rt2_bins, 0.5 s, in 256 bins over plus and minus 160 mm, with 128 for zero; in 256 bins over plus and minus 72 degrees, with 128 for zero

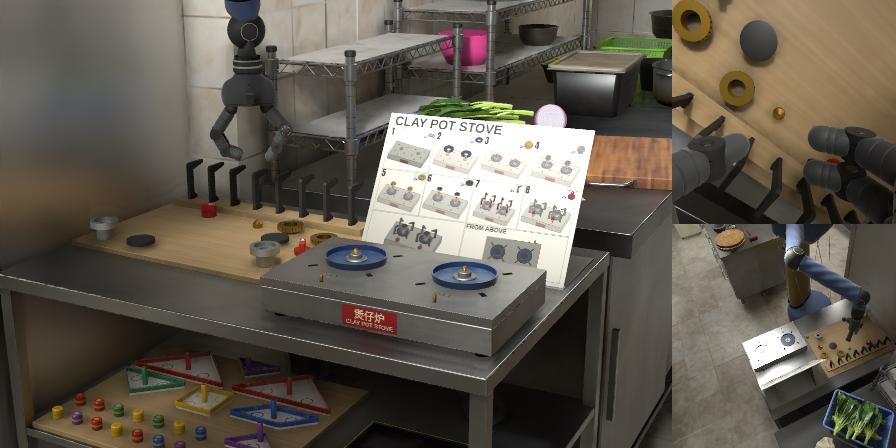R 791 -646 950, -1 0 -100, -10 100 0, 46, tips 0 -41 168, 15 28 160, -15 27 160. Base. Camera -1323 -909 1450, 96 4 -29, 4 -100 -2

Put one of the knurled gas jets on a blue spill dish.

0 133 124 87 128 128 130 210 128 137 126 128 126 128 128 125 128 128 128 128
